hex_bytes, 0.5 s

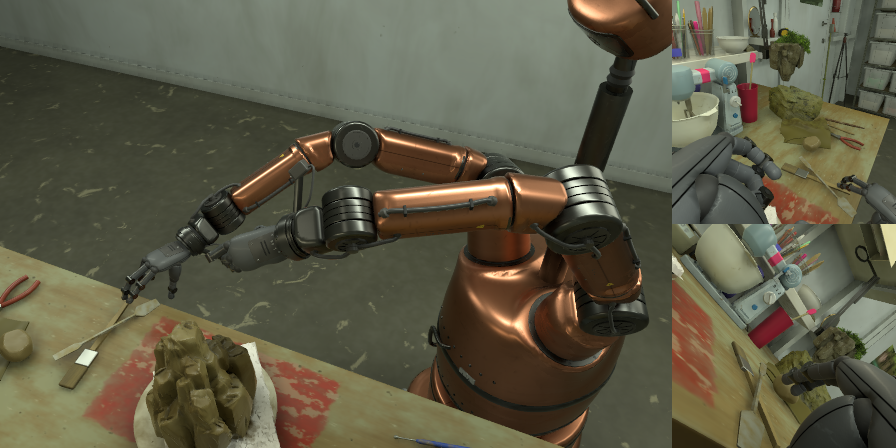R -373 863 749, -43 81 -40, -59 -59 -56, 81, tips 13 -11 103, 20 89 104, 5 90 105, -8 34 56. L -160 611 629, -42 65 64, 84 -1 55, 26, tips 14 -13 90, 13 -66 91, 5 -37 62, -8 -34 55. Camera 1790, -1 67 74, 100 1 0

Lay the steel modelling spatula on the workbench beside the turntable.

8067A38B381882E7E00008008008008008008008008008008008008007FE7FF7FD8018007FFADB800800800800800800800800800800800800
